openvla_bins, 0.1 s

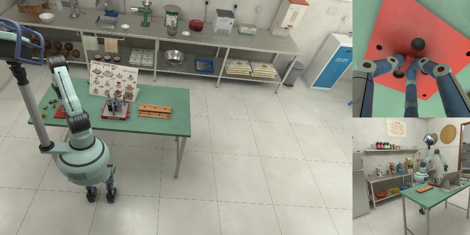R -905 -61 1858, -11 68 73, 1 -73 68, 6, tips 0 -21 145, 5 3 145, -5 3 145. Base. Camera 1437, 11 -68 -73

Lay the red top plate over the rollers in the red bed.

129 125 127 119 127 127 27 128 128 128 128 128 128 128 128 128 128 128 128
